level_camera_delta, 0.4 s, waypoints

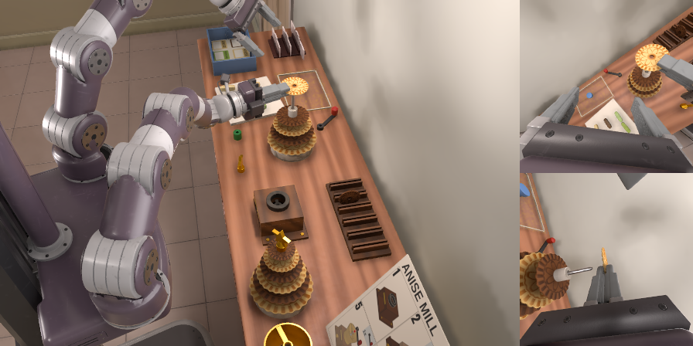R 39 807 1053, 91 1 42, 3 -100 -4, 4. L -3 736 1193, 64 77 1, -46 40 -79, 94. Base. Camera 1035, -2 73 68, 100 3 0

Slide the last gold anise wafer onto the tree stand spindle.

R498509502495496496503 L500500500 B500500500
